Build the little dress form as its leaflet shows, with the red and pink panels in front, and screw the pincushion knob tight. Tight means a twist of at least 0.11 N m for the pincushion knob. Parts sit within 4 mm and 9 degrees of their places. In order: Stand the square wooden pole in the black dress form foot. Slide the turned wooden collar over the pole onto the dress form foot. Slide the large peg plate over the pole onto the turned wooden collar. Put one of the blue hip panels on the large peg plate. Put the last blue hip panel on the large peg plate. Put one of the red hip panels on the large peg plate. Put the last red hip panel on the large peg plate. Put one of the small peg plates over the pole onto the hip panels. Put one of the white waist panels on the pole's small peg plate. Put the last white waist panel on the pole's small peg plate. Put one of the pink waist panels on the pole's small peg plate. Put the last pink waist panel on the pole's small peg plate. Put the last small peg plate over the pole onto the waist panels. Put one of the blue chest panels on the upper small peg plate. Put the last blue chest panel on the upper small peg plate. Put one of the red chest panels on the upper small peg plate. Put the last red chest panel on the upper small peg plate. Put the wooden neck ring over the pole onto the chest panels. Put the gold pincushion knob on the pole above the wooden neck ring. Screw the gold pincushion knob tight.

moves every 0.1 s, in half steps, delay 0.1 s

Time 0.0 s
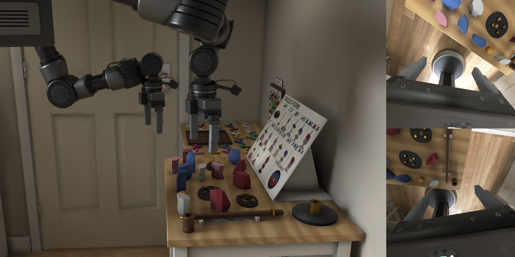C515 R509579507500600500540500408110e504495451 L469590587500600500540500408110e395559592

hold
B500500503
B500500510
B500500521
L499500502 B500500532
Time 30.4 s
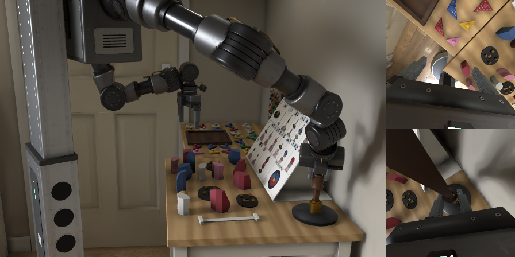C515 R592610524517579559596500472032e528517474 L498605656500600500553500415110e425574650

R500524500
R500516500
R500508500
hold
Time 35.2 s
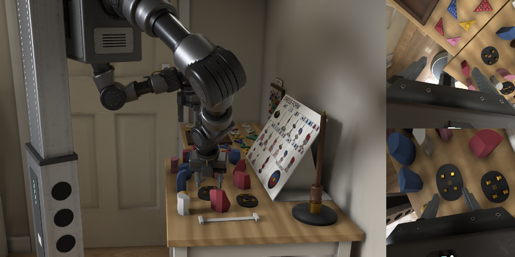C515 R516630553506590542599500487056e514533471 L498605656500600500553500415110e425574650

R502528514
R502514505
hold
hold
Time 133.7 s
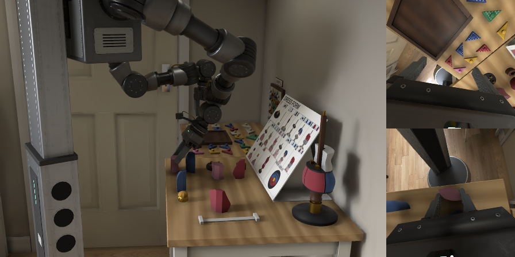C515 R486625609442581490482500598042e539528571 L515605685500600500553500415110e443564661

R519408487487530485500
R533396476478550477500e552428445
R543396469472564470500
R546398466469572466500
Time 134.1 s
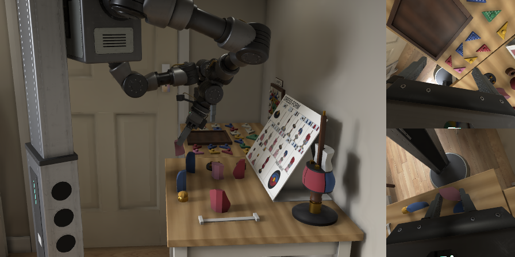C515 R491607605451587494508511599042e547517563 L515605685500600500553500415110e443564661

R552400464468576464500
R559414457472578465500
R570430448476582465500
R579454437484582468500e520444432
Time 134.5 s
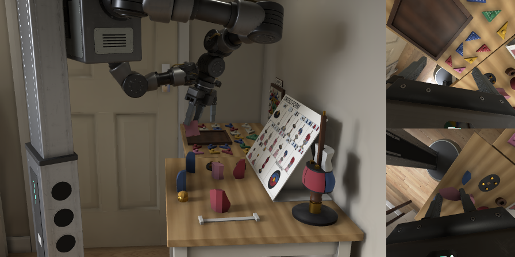C515 R502588598472596497561520577042e554502554 L515605685500600500553500415110e443564661

R590472429490582469500e517450420
R596490425495580472500
R597498423500580471500
R597500423500578471500e501472412
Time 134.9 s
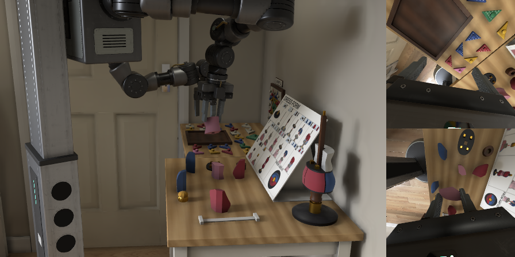C515 R523583582495600503597505523042e557492533 L515605685500600500553500415110e443564661

R598502421501578470500e497468424
R597500423504576471500e494476418
R595500422508574473500
R598500421514574474500
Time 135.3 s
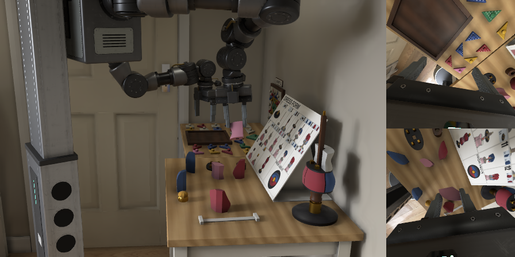C515 R540583568514599503596487475042e556488520 L515605685500600500553500415110e443564661

R598500421519574473500
R597500423527572475500
R597498423531572475500
R597496423534570474500
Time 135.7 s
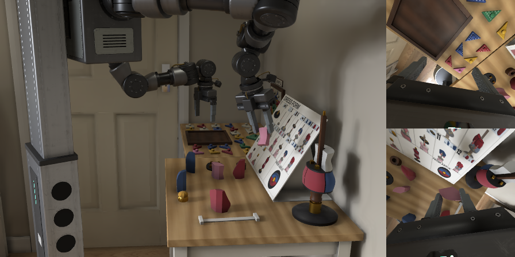C515 R562583550535593506563481425042e547490492 L515605685500600500553500415110e443564661

R597496423534570474500
R591496427531564475500
R581498434529558476500
R559498452522542481500
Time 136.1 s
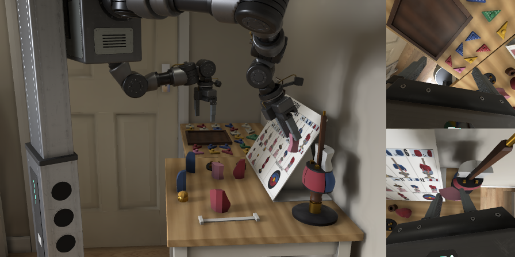C515 R578583536551586505525491404042e539492478 L515605685500600500553500415110e443564661

R537498471514528489500
R519498487509514495500
R511500494506508496500
R505500498
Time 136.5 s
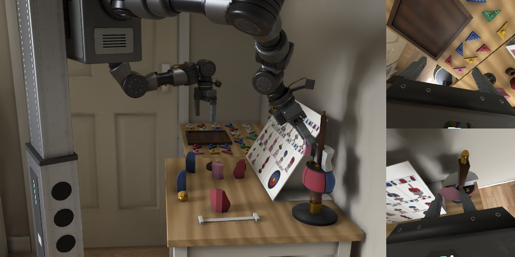C515 R585582530558581503506500400042e535493473 L515605685500600500553500415110e443564661

hold
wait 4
R499498502
hold
R499498502
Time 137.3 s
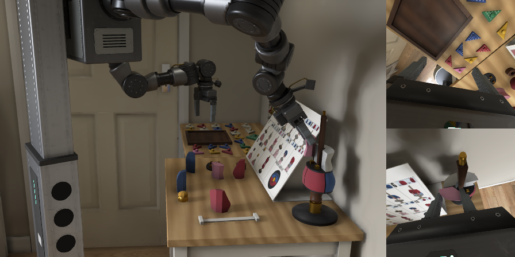C515 R586582530559581503506500400042e534493473 L515605685500600500553500415110e443564661

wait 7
R507508494498498499500
R512516488499496497500
R509518489501496498500
R502514495
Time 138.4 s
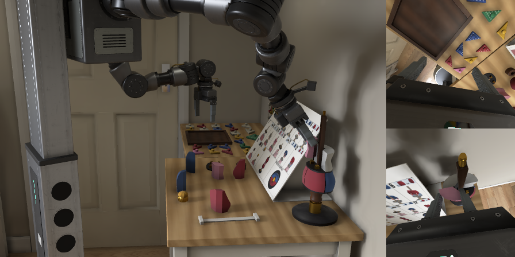C515 R587584529559580504507499400042e534493473 L515605685500600500553500415110e443564661

R500510500
R499510502
R499510502
R500512500
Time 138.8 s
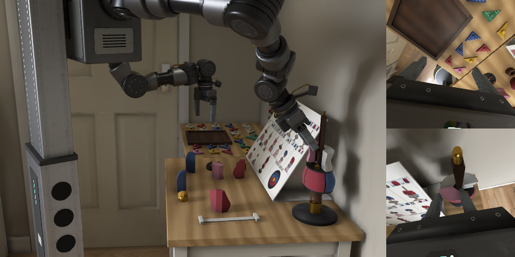C515 R588587529559580505508500400042e534494472 L515605685500600500553500415110e443564661

R500512500
R498510499
R498506499e504496502
hold
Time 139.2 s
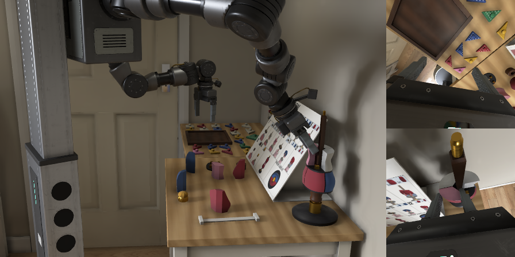C515 R588589529559580505508500400042e534495473 L515605685500600500553500415110e443564661

hold
hold
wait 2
R500500500500500500514
R500500500500500500510
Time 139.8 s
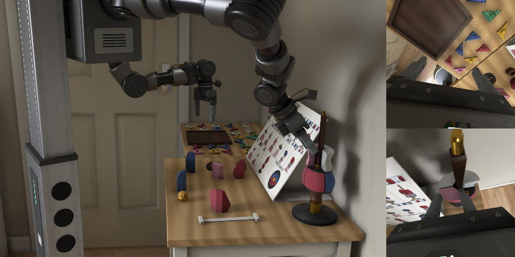C515 R588589529559580505508500400042e534494473 L515605685500600500553500415110e443564661

hold
hold
hold
hold
R489484499500500500522
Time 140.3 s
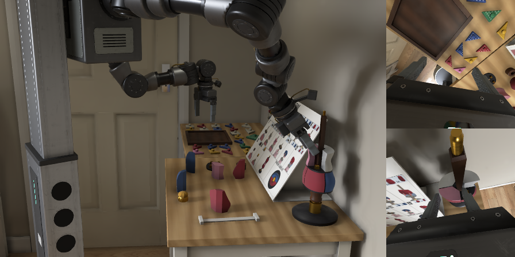C515 R588589529559580505508500400052e534494473 L515605685500600500553500415110e443564661

R475470502499500502500
R452462513496496505500
R435468532491490509500
R430500556486484516500
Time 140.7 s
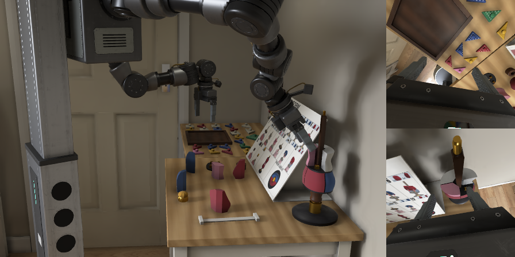C515 R583584529558581505509499400074e533493471 L515605685500600500553500415110e443564661

R434536577481478522500e571512594
R435558589479474528500e579518624
R434560591479474528500e573522634
R431556589480474528500e557528634
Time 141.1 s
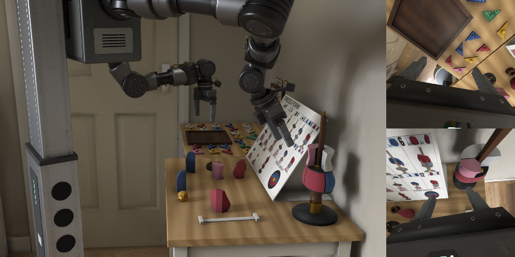C515 R569589543546589503523491403074e544494487 L515605685500600500553500415110e443564661

R427552588483474527500e544528630
R425550587485472528500
R424548589485472528500
R426548589487472529500
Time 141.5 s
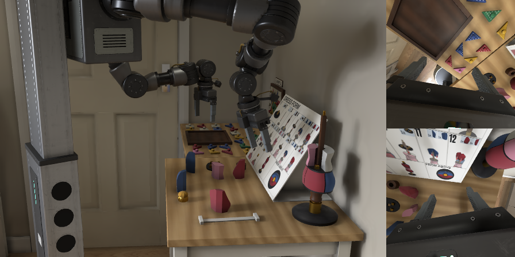C515 R553601563526597498546486412074e555502519 L515605685500600500553500415110e443564661

R427548588489472528500
R425548587491472529500e494534609
R425546587491472529500
R429542582492472527500
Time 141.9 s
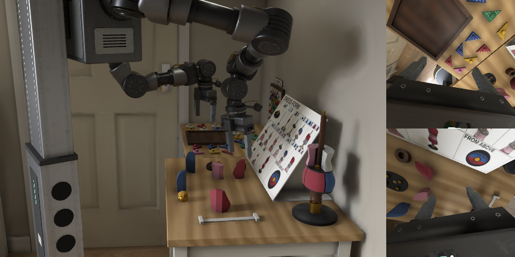C515 R539611581507600493564490424074e554510542 L515605685500600500553500415110e443564661

R438538573494476523500
R455526554496482518500
R471518535499488513500
R483510518499494506500
